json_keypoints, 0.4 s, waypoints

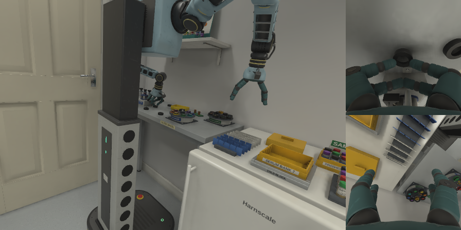R 276 -415 1051, 14 9 -99, -51 86 1, 112, tips 19 -66 131, 19 66 131, -19 66 131, -19 -66 131. L 312 277 866, 0 26 -97, -100 0 0, 21, tips 19 18 109, 19 -20 110, -19 -6 102, -19 6 102. Base. Camera -474 -713 1130, 69 68 -25, 72 -69 11
{"right": {"points": [258.5, -425.9, 1169.3, 309.1, -471.7, 1050.6, 242.4, -358.1, 1051.5], "thumb": [18.6, -65.9, 131.1], "index": [18.6, 65.7, 131.2], "middle": [-18.6, 65.7, 131.2], "ring": [-18.6, -65.7, 131.2]}, "left": {"points": [311.4, 245.5, 982.1, 291.1, 276.6, 866.1, 332.6, 276.5, 866.2], "thumb": [18.6, 17.9, 108.5], "index": [18.6, -19.8, 109.7], "middle": [-18.6, -5.7, 102.1], "ring": [-18.6, 5.7, 102.1]}, "base": [0.0, 0.0, 0.000]}

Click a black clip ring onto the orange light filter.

{"right": {"points": [258.3, -425.9, 1169.3, 309.0, -471.7, 1050.7, 242.3, -358.1, 1051.5], "thumb": [18.6, -65.8, 131.2]}, "left": {"points": [290.3, 174.3, 1026.1, 280.6, 206.6, 910.2, 307.0, 203.9, 910.3], "thumb": [18.6, 11.7, 105.5], "index": [18.6, -8.5, 103.0], "middle": [-18.6, -10.8, 105.3], "ring": [-18.6, 10.8, 105.2]}}
